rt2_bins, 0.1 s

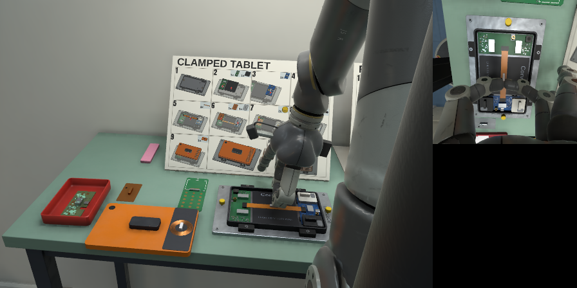R 436 -130 42, 8 17 -98, 89 -45 0, 0, tips 0 -13 157, 30 110 168, 0 7 159, -30 110 168. Base. Camera -76 219 476, 82 -33 -46, -37 -93 2

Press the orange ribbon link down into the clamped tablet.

0 128 128 128 131 126 127 254 128 128 128 128 128 128 128 128 128 128 128 128 128 128 128
